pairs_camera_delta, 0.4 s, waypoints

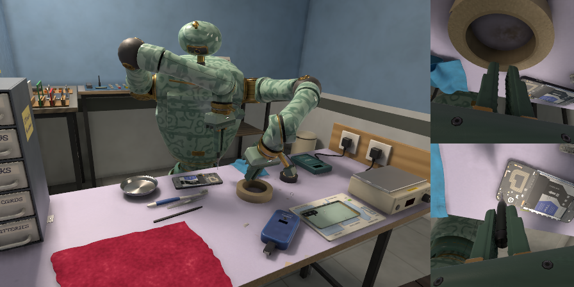R 12 13 870, -6 94 33, -61 23 -76, 11. L 110 101 804, -29 66 69, -88 11 -47, 10. Base. Camera 419, 5 -94 -34

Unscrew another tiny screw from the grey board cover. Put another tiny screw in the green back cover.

R: position x=+0 y=+0 z=+0 rotation rx=+0.2 ry=+0.3 rz=-0.1 grip=-11 | L: position x=-76 y=-13 z=+46 rotation rx=+10.6 ry=-1.1 rz=+5.9 | base forward=+0 left=+0 turn_left=+0.0
